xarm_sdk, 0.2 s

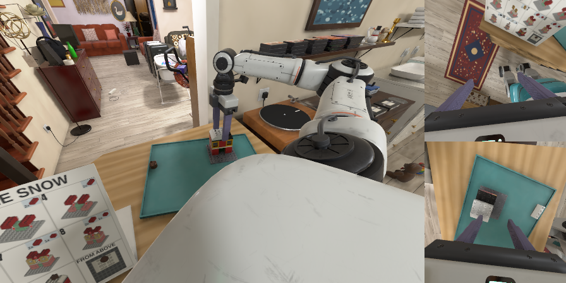R 333 -525 159, 2 2 -100, -80 60 -1, 72. L 269 258 382, 0 0 -100, 0 -100 0, 128. Base. Head -60 40. Camera 113 -74 532, 38 -66 -65, -87 -50 0
right.set_servo_cartesian([333.1, -525.2, 159.1, -179.7, 1.4, -126.7])
right.set_gripper_position(480)
left.set_servo_cartesian([269.0, 258.5, 382.1, 180.0, 0.1, 0.0])
left.set_gripper_position(850)
base.move(0.0, 0.0, 0.0)
head.move(-60.2, 40.2)

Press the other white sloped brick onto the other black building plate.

right.set_servo_cartesian([287.3, -497.6, 141.1, -180.2, 2.4, -107.7])
left.set_servo_cartesian([268.5, 258.7, 382.0, 180.0, 0.0, 0.0])
base.move(-0.2, 0.0, 0.0)
head.move(-60.1, 40.2)
